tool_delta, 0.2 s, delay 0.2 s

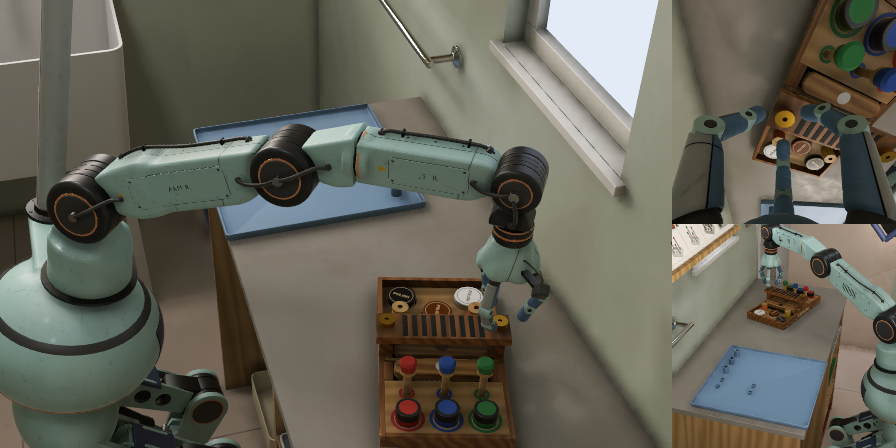R 259 1069 1153, 0 100 0, -99 0 13, 46, tips 0 -32 146, 28 14 147, -27 14 146. Base. Camera 1189, 0 61 79, 100 0 0

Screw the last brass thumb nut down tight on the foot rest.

R480538447500500500509t500496500i504503500m496503501 B500500500
